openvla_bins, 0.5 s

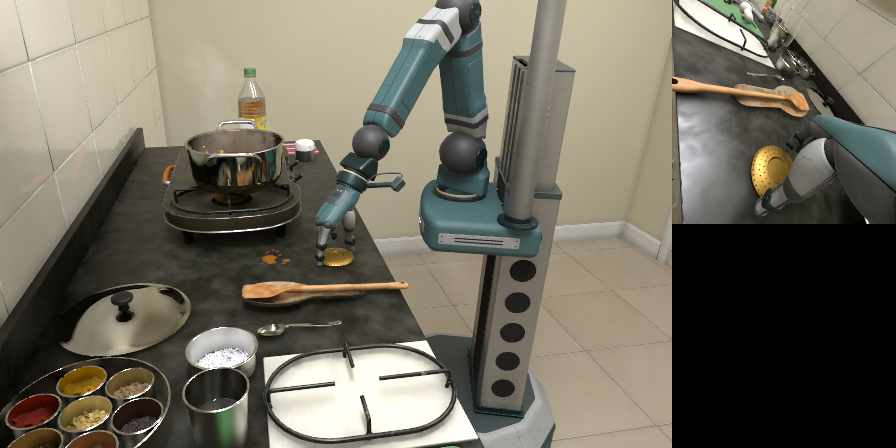R -4 62 1074, -2 92 40, -72 26 -64, 50, tips 14 0 126, 14 85 127, 6 45 63. Base. Camera 1343, 0 -91 -41

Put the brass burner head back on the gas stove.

127 108 119 128 128 128 89 128 130 128 128 127 127 128 128 128 128 128 128
